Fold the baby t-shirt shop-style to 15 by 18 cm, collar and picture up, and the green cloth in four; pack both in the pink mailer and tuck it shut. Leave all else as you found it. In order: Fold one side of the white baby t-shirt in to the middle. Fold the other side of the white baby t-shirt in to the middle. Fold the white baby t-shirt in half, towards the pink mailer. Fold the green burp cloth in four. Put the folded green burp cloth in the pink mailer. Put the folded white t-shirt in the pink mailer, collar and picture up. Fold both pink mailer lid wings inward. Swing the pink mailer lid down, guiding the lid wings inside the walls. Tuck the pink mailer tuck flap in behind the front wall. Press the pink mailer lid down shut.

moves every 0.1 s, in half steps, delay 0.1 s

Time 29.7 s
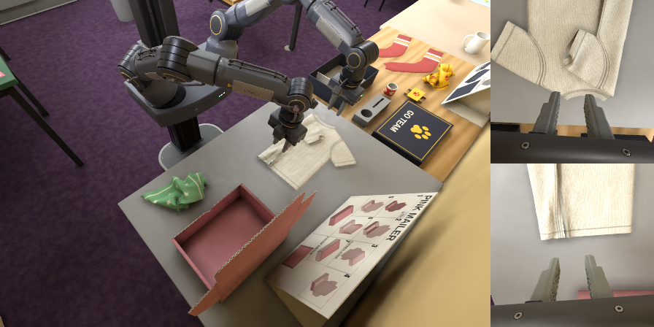C556 R534668380495600505567507426030e462599395 L587668421497600503432496574029e543591480

hold
L499498501499500499500
hold
hold
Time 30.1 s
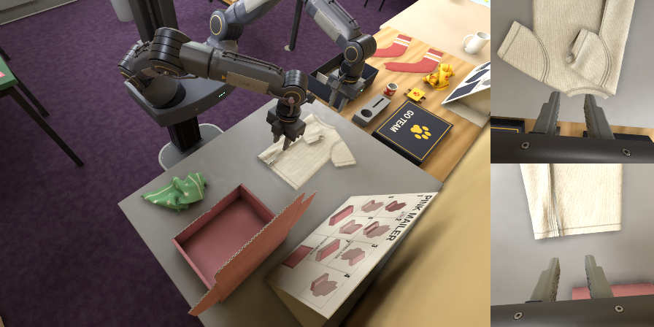C556 R534666379500600500567500426030e458594396 L587666422500600500432500574029e542588483

B504500500
B515500500
B531500500
R503502497500500500500 L501502496 B543500500
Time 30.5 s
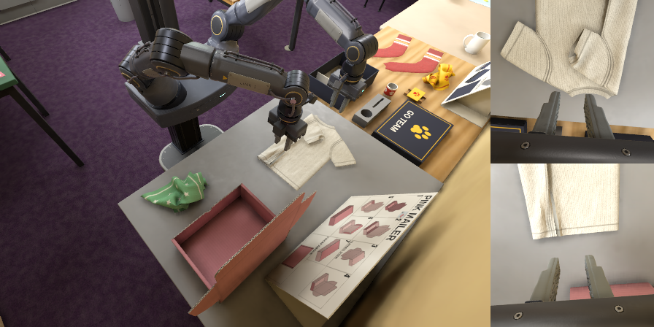C556 R536666377500600500567500426030e460594394 L589666420500600500432500574029e544588482

B548500500
B542500500
B530500501
hold
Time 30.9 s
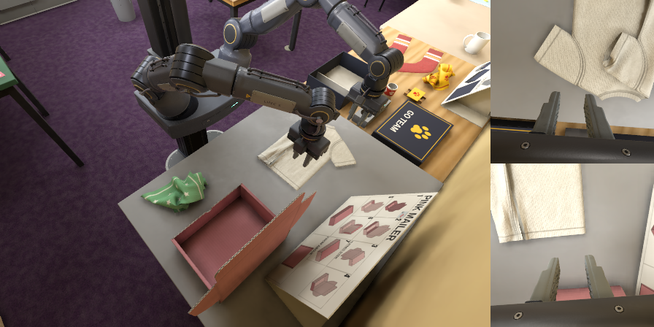C556 R549667363499600500567501426030e472594381 L602667405499600500432499574029e556588468

hold
hold
hold
R501504496
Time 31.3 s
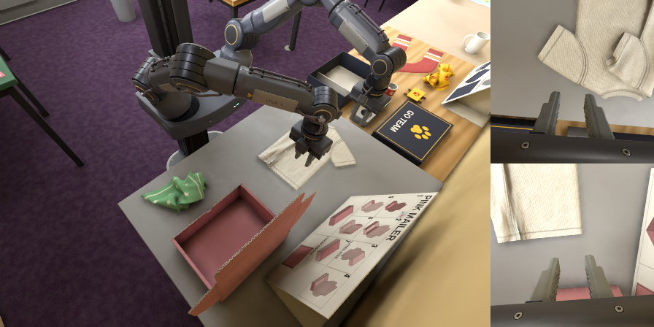C556 R549665363500600500568500426030e474593379 L602666405500600500432500574029e557587467

hold
hold
hold
R499506501 L501504496
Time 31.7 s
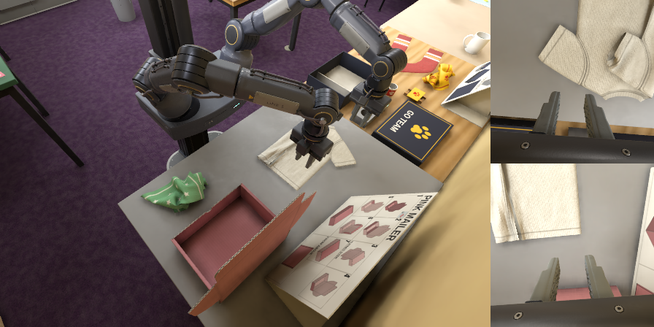C556 R550666363500600500568500426030e474594379 L603666405500600500432500574029e558588466

R501514501 L503514489
R504526501 L508526480
R504534501 L512536473
R506544503 L515544467
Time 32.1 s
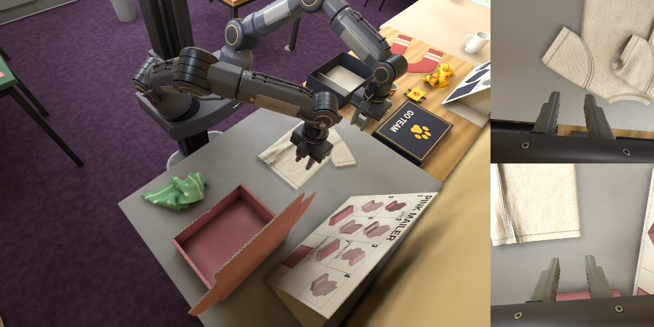C556 R551670363500600500568500426030e475595379 L604670402500600500432500574029e559590464

R506550503 L515550464
R506554503 L516554463
R506556503 L515554464
R504552504 L511552472
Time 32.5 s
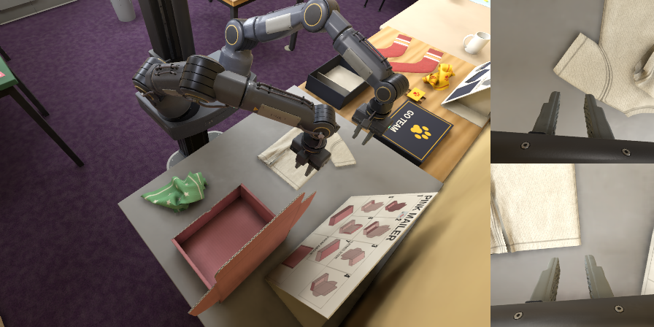C556 R552681363500600500568500426030e478599377 L608681394499600500432499574029e562601456

R501548504 L508548480
R500544503 L507544487
R500544503 L504542490
R500542503 L501544493
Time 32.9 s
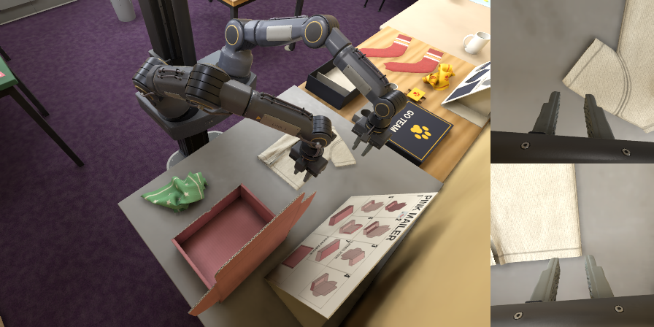C556 R553691364500600500568500426030e480604377 L610691390500600500432499574029e564611450

R500540503 L500540494
R499532501 L500532497
R499522501 L499522499
R499510501
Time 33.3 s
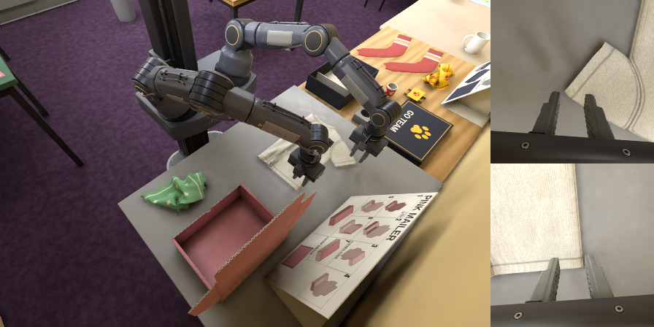C556 R553699364500600500568500426030e482608376 L611699389500600500432500574029e565616448

L499502501
hold
hold
R497506500 L497506503
R497516500 L496516501
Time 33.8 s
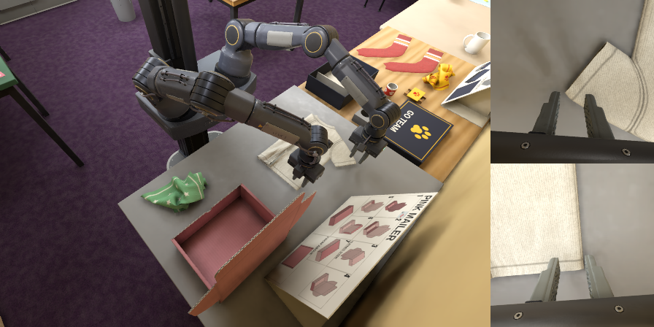C556 R553700364500600500568500426030e483608376 L611700389500600500432500574029e565617448

R499524501 L497524503
R499524501 L499522501
R499518501 L499516501
R497510500 L497508500
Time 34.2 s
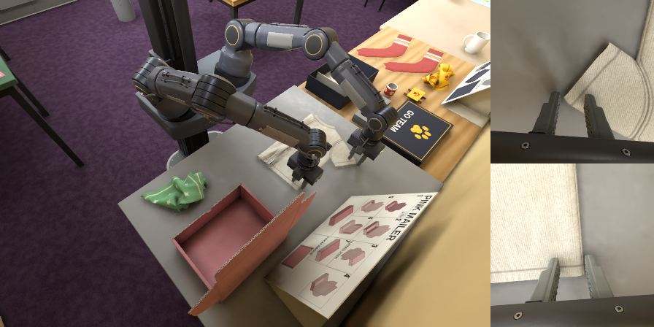C556 R553704364500600500568500426030e484611375 L611704389500600500432500574029e565619447

R497504500 L497504500
R497504500 L499504501
hold
hold
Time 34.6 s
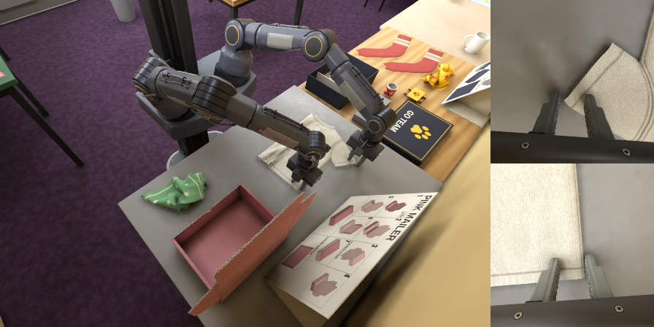C556 R553706364500600500568500426030e484611375 L611706389500600500432500574029e565620447

hold
R499502501500500500494 L497502500499500499497
hold
L496502501
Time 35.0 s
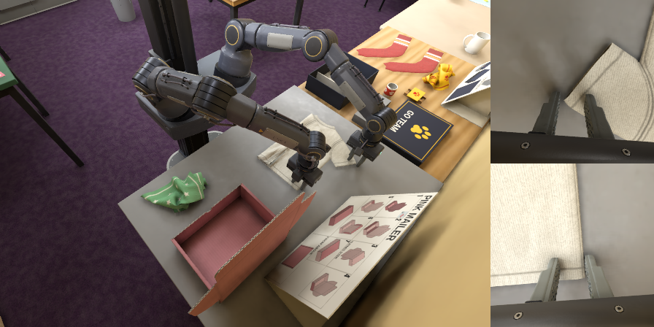C556 R553706364500600500568500426031e484612375 L611706389500600500432500573029e565620447

hold
R497502500499500499497 L497502503500500500493
R496502501 L497502503
R494502503500500500495 L496502504500500500495
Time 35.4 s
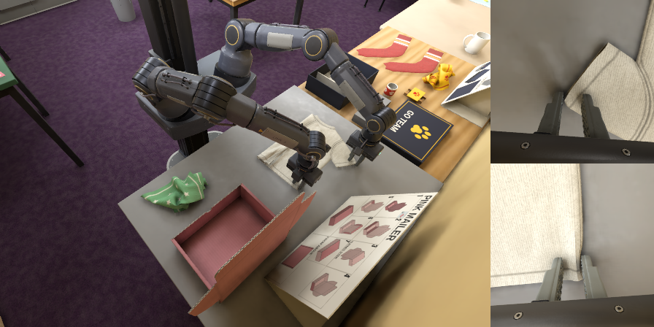C556 R553706364500600500568500426022e484612375 L611706389500600500432500574022e565620447

hold
R496502504500500500497 L496502504500500500496
R494502506 L494502506
R494502506500500500496 L494502506500500500497
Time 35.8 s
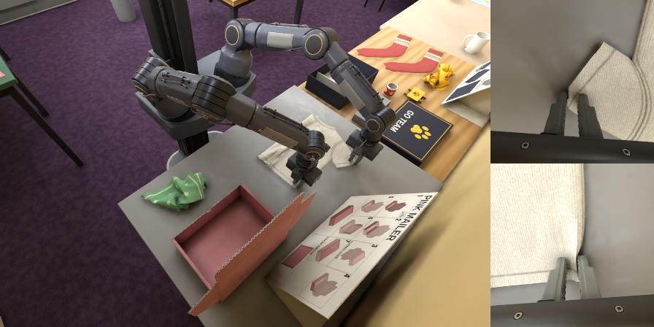C556 R553706364500600500568500426014e484611375 L610706389500600500432500574013e565619448

R494502506 L494502506
R494502506500500500497 L493502504500500500497
L493502504
R493502504 L494502506500502500495
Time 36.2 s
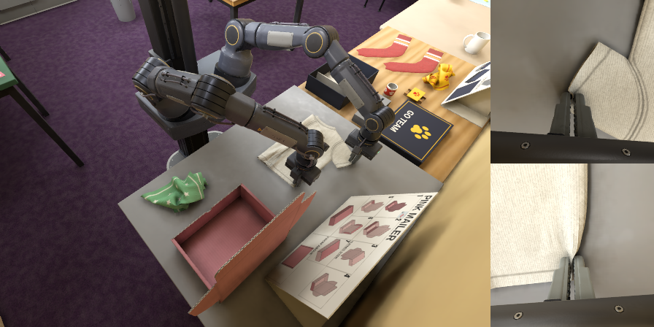C556 R552706365500600500568500426005e483610375 L609706390500600500432500573004e565618448

R493502504 L494502506
L494502506
R496502504
hold
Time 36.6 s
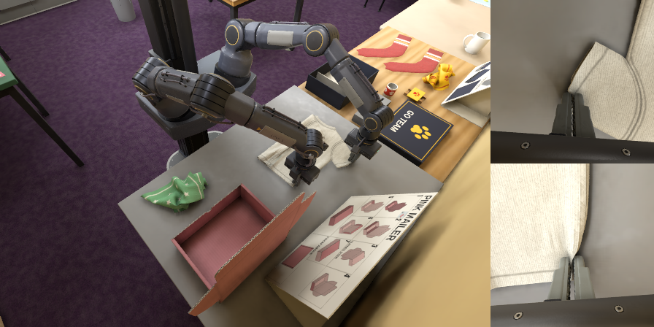C556 R552706366500600500568500426005e483610375 L609706391500600500433500574002e565617449

hold
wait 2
R496500501 L494496503
R496498501499500499500 L493490507499500499500
R496494504 L490480510
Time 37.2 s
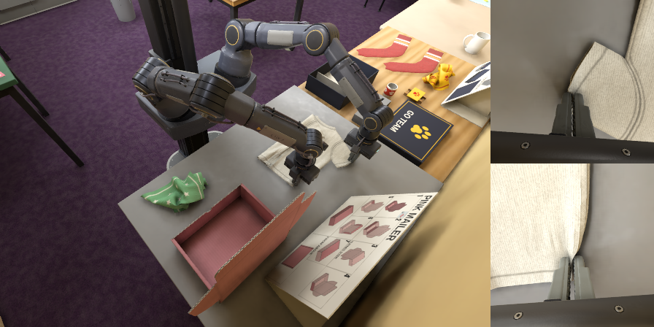C556 R552706366500600500568500426005e483609375 L609705391500600500433500574002e565616449

R496488504497500497500 L487470513497500497500
R496484504 L485462513
R494484503 L483460517
R494486506499500499500 L482462519499500499500
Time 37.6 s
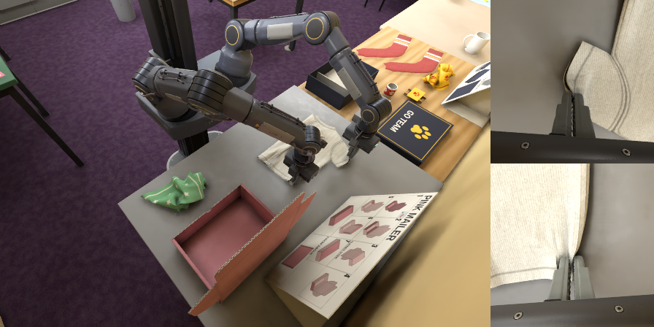C556 R551703366502600499568498426005e482607376 L606699393501600498433502574002e564609452

R494486506497500497500 L482466519497500497500
R494488506493500496500 L480468520496500496500
R494490506491500494500 L479470522494500494500
R493490507491500492500 L475470526494500494500
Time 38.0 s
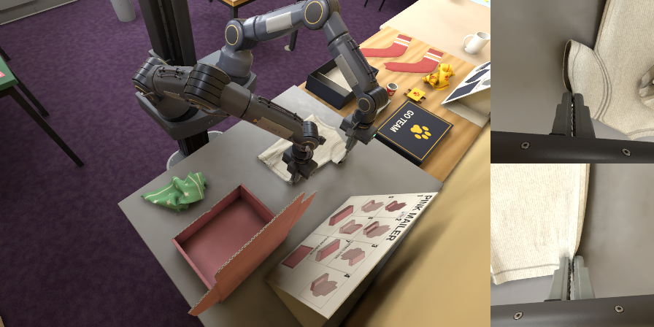C556 R550701367504600496567494426005e480604376 L603693397504600496433506574002e562600457

R492490509491500492500 L474468530493500493500
R490492507491500492500 L471470533493500493500
R492492509491500492500 L471472533493500493500
R492492509491500492500 L469476532494500494500
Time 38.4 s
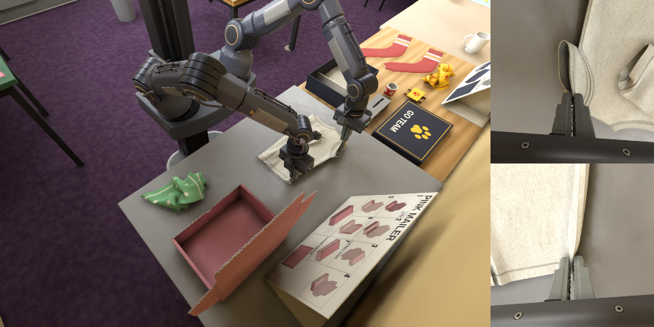C556 R549700369510599490567486427005e478599378 L598687403509599491433513573002e558589465

R490494510493500493500 L468478533493500493500
R490496507491500492500e493484507 L468484533491500494500
R492496509491500492500 L468488533491500494500
R493498507489500492500 L469498534491500492500
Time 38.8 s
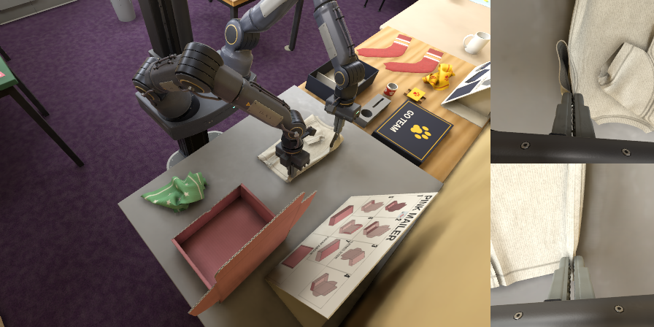C556 R547699370515597484566478428005e476594381 L591683410513598485434519573002e553580473

R492498509487500490500 L469504534490500490500
R492500509487500487500 L468510536490500490500
R492502509487500487500 L467516537489500489500
R490502507487500487500 L465520536489500489500
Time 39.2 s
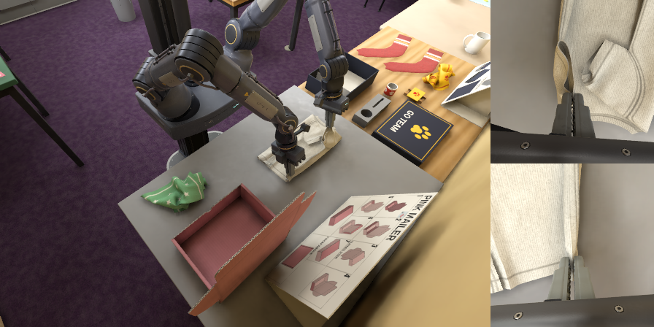C556 R546699372523594476564467430005e476589385 L585685417519596479435529571002e549574479

R492502509487500490500 L467522534489500489500
R492502509487500490500 L471524530489500489500
R493504507487500487500 L473524527487500490500
R492504506489500489500 L476524524489500492500
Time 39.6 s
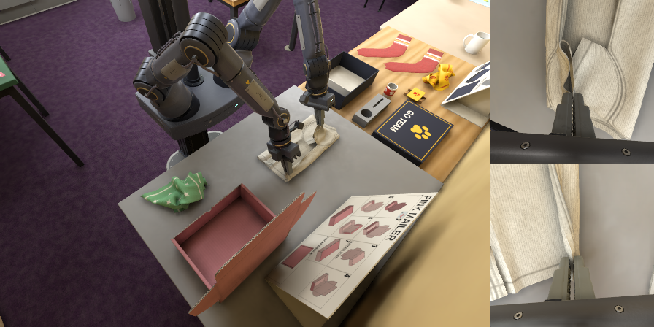C556 R545700373530590467561456434005e479585394 L579690423527592471438540568002e542570478

R494504506490500490500 L478524523491500492500
R494504506491500492500 L478528520491500492500
R493504504491500492500 L482528519490500490500
R494504503490502493500 L485526516490500490500
